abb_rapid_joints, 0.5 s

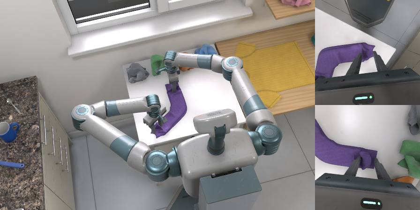R joints 84 4 -96 65 -93 82 -30, 692 38 796, 0 0 -100, 100 3 0, 53. L joints 91 45 -104 135 81 -80 125, 426 191 828, 0 0 -100, -57 82 0, 45. Torso joints 637. Base. Camera -485 254 2536, 52 -5 -85, -22 -97 -8
T_ROB_R: MoveAbsJ [84.3,4.3,-95.9,64.8,-92.6,81.6,-30.5], vmax, fine, tool0;
T_ROB_R: g_MoveTo 53.2;
T_ROB_L: MoveAbsJ [90.8,45.4,-103.7,135.5,80.6,-80.3,125.3], vmax, fine, tool0;
T_ROB_L: g_MoveTo 44.6;
Set_torso [637.5];
Set_base [0.0,0.0,0.0];

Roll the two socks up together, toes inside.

T_ROB_R: MoveAbsJ [84.1,2.8,-95.8,60.3,-92.3,81.6,-33.5], vmax, fine, tool0;
T_ROB_R: g_MoveTo 53.3;
T_ROB_L: MoveAbsJ [90.8,45.4,-103.7,135.5,80.6,-80.4,125.2], vmax, fine, tool0;
